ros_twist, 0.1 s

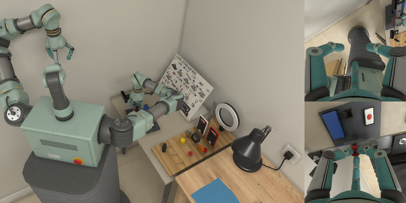R 507 -188 160, 0 0 -100, -98 18 0, 16, tips 0 -15 144, 15 6 145, -12 11 145. L 363 171 571, -1 0 -100, 69 -72 -1, 59, tips 0 38 139, 32 -19 139, -32 -19 139. Base. Camera -520 -392 1340, 68 7 -73, 17 -98 6

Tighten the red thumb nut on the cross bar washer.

right_twist: {linear: {x: 0.000, y: 0.000, z: 0.000}, angular: {x: 0.00, y: 0.00, z: 0.00}}
right_gripper: {position: 0.012}
right_thumb: {thumb_x: 0.000, thumb_y: -0.013, thumb_z: 0.001}
right_index: {index_x: 0.000, index_y: 0.000, index_z: 0.000}
right_middle: {middle_x: -0.010, middle_y: 0.007, middle_z: 0.000}
left_twist: {linear: {x: 0.000, y: 0.000, z: 0.000}, angular: {x: 0.00, y: 0.00, z: 0.00}}
left_gripper: {position: 0.059}
left_thumb: {thumb_x: 0.000, thumb_y: 0.000, thumb_z: 0.000}
left_index: {index_x: 0.000, index_y: 0.000, index_z: 0.000}
left_middle: {middle_x: 0.000, middle_y: 0.000, middle_z: 0.000}
cmd_vel: {linear: {x: 0.000, y: 0.000}, angular: {z: 0.00}}
